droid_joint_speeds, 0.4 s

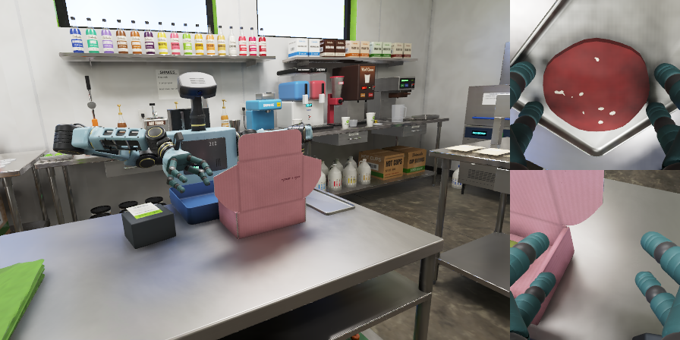R joints 138 65 -122 134 -122 48 -23, 522 -152 165, 83 29 -47, 33 -94 0, 70, tips 19 -43 131, 19 43 131, -19 43 131, -19 -43 131. L joints 131 86 -121 132 -81 96 -1, 346 315 19, 0 0 -100, 69 -73 0, 90, tips 18 53 131, 19 -53 131, -19 -53 131, -19 53 131. Torso joints 569. Base. Camera 1343 -354 390, -88 42 -24, 44 90 -5

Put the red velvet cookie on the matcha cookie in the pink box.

[0.00, 0.00, 0.00, 0.00, 0.00, 0.00, 0.00, 0.38, 0.000, 0.000, 0.000, 0.000, 0.000, 0.000, 0.000, 0.000, 0.000, 0.000, 0.000, 0.000, 0.00, -0.01, 0.00, 0.00, 0.00, -0.01, 0.01, 0.21, 0.000, -0.008, 0.000, 0.000, 0.007, 0.000, 0.000, 0.007, 0.000, 0.000, -0.008, 0.000, 0.000, 0.000, 0.000, 0.000]
